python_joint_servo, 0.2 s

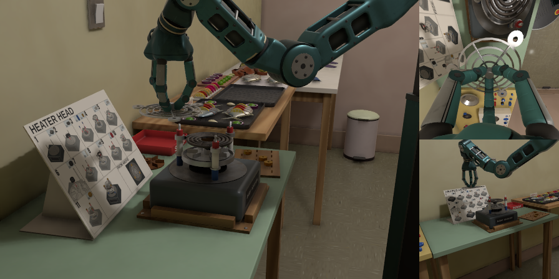R joints 4 52 80 -39 -108 -134, 611 -101 288, 0 0 -100, -34 94 0, 12, tips 0 -14 153, 13 8 153, -12 7 152. Torso joints 720. Base. Camera 937 830 517, -39 -87 -30, -91 41 1
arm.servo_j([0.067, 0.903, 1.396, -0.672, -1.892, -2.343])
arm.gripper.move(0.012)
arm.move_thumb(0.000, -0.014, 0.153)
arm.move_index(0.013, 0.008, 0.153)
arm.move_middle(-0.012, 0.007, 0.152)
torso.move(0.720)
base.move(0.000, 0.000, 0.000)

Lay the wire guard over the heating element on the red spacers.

arm.servo_j([0.115, 0.808, 1.559, -0.640, -1.909, -2.433])
arm.gripper.move(0.000)
arm.move_thumb(0.000, -0.002, 0.147)
arm.move_index(0.000, -0.002, 0.145)
arm.move_middle(0.000, -0.003, 0.145)
